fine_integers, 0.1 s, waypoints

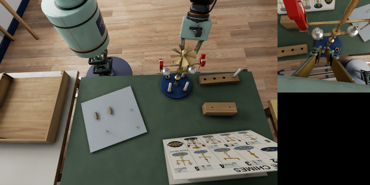R 628 -343 895, -11 -46 -88, -98 21 1, 20. Camera 466 -801 1602, -10 41 -91, 99 3 -10
62760,-34314,89497,17166,-21104,4215,2031

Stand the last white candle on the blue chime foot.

63695,-32347,93397,17082,-21155,4255,2030
